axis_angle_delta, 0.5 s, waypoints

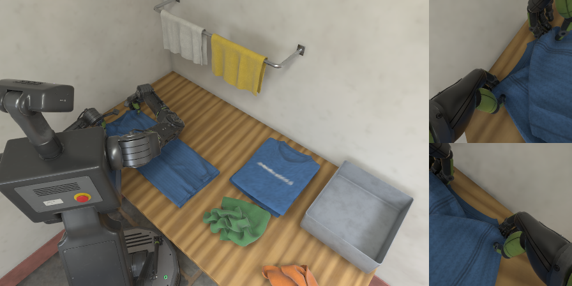R 634 -171 817, 2 1 -100, 80 60 2, 22, tips 15 31 124, 21 68 125, 4 68 125, -13 68 122, -28 69 109. L 530 -5 815, 0 -1 -100, -97 -22 0, 6, tips 17 -43 120, 21 -63 124, 4 -65 124, -13 -65 122, -28 -68 110. Base. Camera -589 -350 1924, 63 -13 -76, -21 -98 0

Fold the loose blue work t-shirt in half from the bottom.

right position: -0.2 -0.2 -0.5; rotation: -0.64 0.76 -0.04 0.3; gripper: 1.5; thumb: 0.0 0.4 0.0; index: 0.0 -0.3 -0.1; middle: 0.0 -0.3 -0.1; ring: 0.0 -0.5 0.0; little: 0.0 -0.6 0.0
left position: -0.1 0.1 -0.4; rotation: 0.93 -0.35 0.14 0.1; gripper: 1.0; thumb: -0.1 0.7 0.3; index: 0.0 0.2 0.1; middle: 0.0 0.2 0.1; ring: 0.0 0.6 0.0; little: 0.0 0.7 0.0
base: 0.0 0.0 0.0
